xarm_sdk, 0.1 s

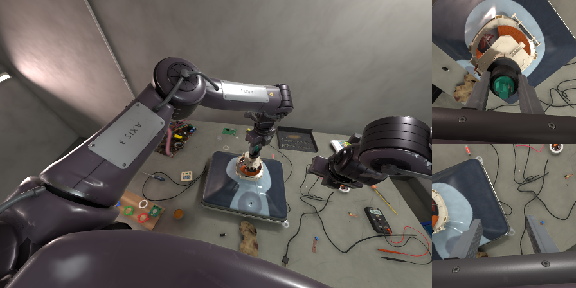R 443 -265 473, 41 -19 -89, -27 -96 8, 58. L 558 -51 399, 0 -1 -100, 70 -72 1, 34. Base. Head 15 50. Camera 131 17 914, 62 17 -77, 26 -97 0
right.set_servo_cartesian([443.4, -265.5, 473.3, 175.1, -26.4, -13.8])
right.set_gripper_position(450)
left.set_servo_cartesian([558.1, -50.9, 399.1, 179.7, 0.1, 44.1])
left.set_gripper_position(265)
base.move(0.0, 0.0, 0.0)
head.move(15.0, 50.0)

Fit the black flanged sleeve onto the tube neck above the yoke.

right.set_servo_cartesian([443.5, -265.4, 473.3, 175.1, -26.4, -13.8])
left.set_servo_cartesian([558.3, -50.6, 385.8, 179.6, 0.1, 44.1])
left.set_gripper_position(220)
base.move(0.0, -0.1, 0.0)
